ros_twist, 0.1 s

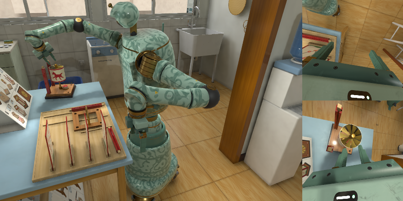R 557 -390 271, -31 -42 -85, -87 -24 44, 34. L 239 486 176, 1 -1 -100, 0 100 -1, 110. Base. Camera 441 1112 717, -33 -81 -48, -93 37 2

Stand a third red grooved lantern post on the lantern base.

right_twist: {linear: {x: -0.056, y: 0.184, z: -0.089}, angular: {x: 0.63, y: 0.57, z: 0.60}}
right_gripper: {position: 0.034}
left_twist: {linear: {x: 0.000, y: 0.000, z: 0.000}, angular: {x: 0.00, y: 0.00, z: 0.00}}
left_gripper: {position: 0.110}
cmd_vel: {linear: {x: 0.000, y: 0.000}, angular: {z: 0.00}}
